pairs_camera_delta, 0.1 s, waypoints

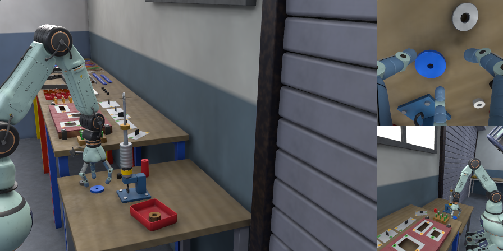R -376 222 1721, -1 96 29, 62 -23 75, 77, tips 0 -46 147, 40 23 147, -41 23 146. Base. Camera 753, 0 -96 -29

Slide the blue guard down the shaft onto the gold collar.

position x=+0 y=+12 z=+4 rotation rx=-0.4 ry=-0.1 rz=+0.0 grip=-1 thumb thumb_x=+0 thumb_y=+1 thumb_z=+0 index index_x=-1 index_y=-1 index_z=+0 middle middle_x=+0 middle_y=+0 middle_z=+0 | base forward=+0 left=+0 turn_left=+0.0
